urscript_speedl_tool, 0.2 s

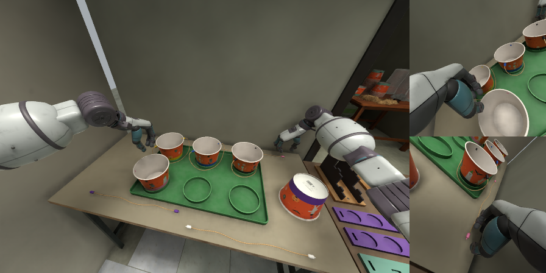R 503 545 647, 23 97 12, -96 20 20, 38, tips 22 28 153, 33 87 155, 9 86 154. L -267 392 487, 0 100 0, -34 0 -94, 18, tips 21 -38 153, 34 -77 155, 9 -77 155. Base. Head 0 35. Camera 1415, 0 57 82, 100 0 0

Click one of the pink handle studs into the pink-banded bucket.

speedl(in_tool([-0.002, -0.003, 0.027, -0.01, 0.00, -0.02]), a=5) # right
rq_move(178) # right
set_thumb([0.000, 0.013, -0.002]) # right
set_index([0.000, 0.000, 0.000]) # right
set_middle([0.000, 0.000, 0.000]) # right
speedl(in_tool([-0.004, 0.006, -0.001, 0.00, 0.00, 0.02]), a=5) # left
rq_move(216) # left
set_thumb([0.000, 0.000, 0.000]) # left
set_index([0.000, 0.000, 0.000]) # left
set_middle([0.000, 0.000, 0.000]) # left
set_base([0.000, 0.000, 0.00])
set_head([0.00, 0.00])
